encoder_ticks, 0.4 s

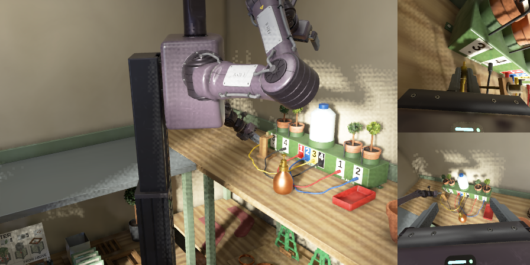R joints 96 59 -40 139 -68 15 -44, 364 -24 622, 43 75 -50, 83 -55 -10, 110. L joints -31 51 19 62 -26 18 -93, 370 661 55, 76 5 -65, 50 -67 54, 12. Torso joints 825. Base. Camera 49 -1255 758, 0 95 -32, 100 -1 -4
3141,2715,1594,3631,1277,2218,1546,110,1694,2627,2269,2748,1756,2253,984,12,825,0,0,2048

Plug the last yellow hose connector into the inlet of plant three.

3141,2718,1597,3633,1278,2220,1548,110,1875,2677,2102,2577,1712,2366,937,0,825,0,0,2048
